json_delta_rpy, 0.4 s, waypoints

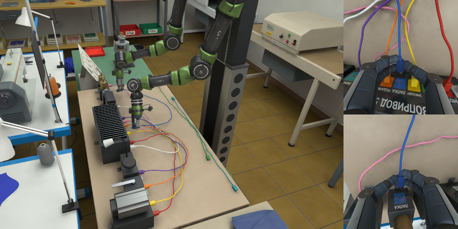R 438 -402 856, 5 15 -99, 0 99 15, 7, tips 0 -14 145, 12 9 146, -12 12 148. L 477 51 872, 3 -16 -99, 16 98 -15, 8, tips 0 12 144, 12 -12 146, -12 -13 147. Base. Camera 822 1160 1768, -37 -73 -58, -90 43 4

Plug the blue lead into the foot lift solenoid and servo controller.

{"right": {"position": {"x": 27.6, "y": -4.0, "z": -6.1}, "rotation": {"roll": -1.9, "pitch": -0.4, "yaw": 0.0}, "grip": 0.00, "thumb": {"thumb_x": 0.0, "thumb_y": 20.5, "thumb_z": -9.7}, "index": {"index_x": 0.0, "index_y": -14.3, "index_z": -6.8}, "middle": {"middle_x": 0.0, "middle_y": -19.1, "middle_z": -9.0}}, "left": {"position": {"x": 30.1, "y": -3.5, "z": -6.9}, "rotation": {"roll": 0.8, "pitch": -0.7, "yaw": -3.7}, "grip": 0.00, "thumb": {"thumb_x": 0.0, "thumb_y": -18.9, "thumb_z": -9.1}, "index": {"index_x": 0.0, "index_y": 14.4, "index_z": -6.4}, "middle": {"middle_x": 0.0, "middle_y": 18.1, "middle_z": -8.0}}, "base": {"forward": 0.1, "left": 0.1, "turn_left": 0.0}}
